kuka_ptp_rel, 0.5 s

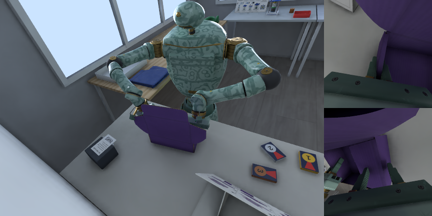R joints 108 37 -105 95 127 -68 69, 548 -104 860, 0 41 -91, 1 -91 -41, 50. L joints 104 32 -109 111 75 -83 114, 564 121 815, 50 1 -86, 0 -100 -1, 9. Torso joints 220. Base. Camera 1076 256 1508, -66 -38 -65, -37 91 -15

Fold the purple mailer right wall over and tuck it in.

R: PTP_REL {A1 4.76, A2 -10.96, A3 -7.49, A4 -3.42, A5 -2.57, A6 -7.90, A7 12.23}
R: GRIP(40.8)
L: PTP_REL {A1 -0.04, A2 -0.09, A3 0.00, A4 -0.15, A5 0.03, A6 0.04, A7 -0.08}
L: GRIP(0.1)
